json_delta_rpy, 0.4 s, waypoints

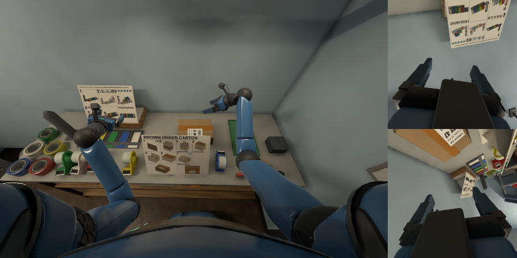R 699 -90 362, 32 71 -63, -88 47 8, 94. L 568 421 428, 90 17 -40, -2 93 35, 94. Base. Head 0 52. Camera 105 0 904, 61 0 -79, 0 -100 0

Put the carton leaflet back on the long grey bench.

{"right": {"position": {"x": 5.1, "y": -12.4, "z": 4.1}, "rotation": {"roll": 0.8, "pitch": -2.3, "yaw": -1.8}}, "left": {"position": {"x": 0.1, "y": 0.5, "z": -0.1}}, "base": {"forward": 0.0, "left": -0.1, "turn_left": 0.0}}
